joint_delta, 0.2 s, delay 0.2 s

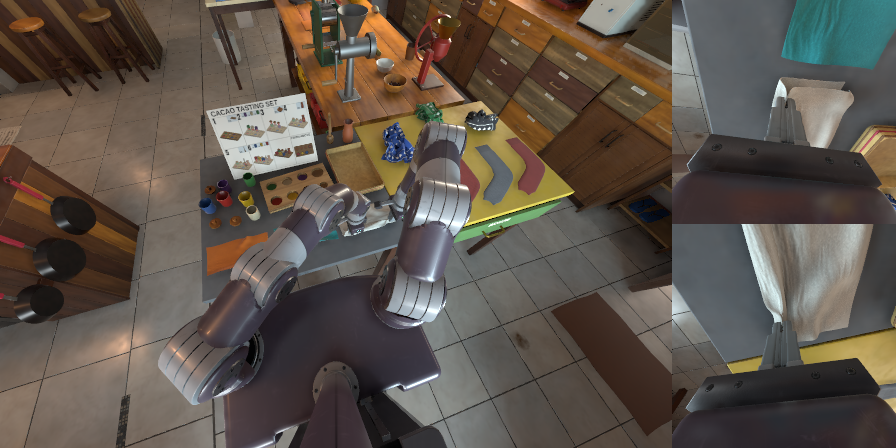R joints 33 50 28 90 26 7 31, 400 -393 27, 11 0 -99, 99 0 11, 2. L joints -52 78 -3 69 -9 32 -31, 397 -210 27, 11 0 -99, 99 0 11, 2. Torso joints 827. Base. Camera 6 -23 845, 47 -14 -87, -30 -96 0

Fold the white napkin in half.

R504508502504496488499498 L497506504499512495494498 B500500500
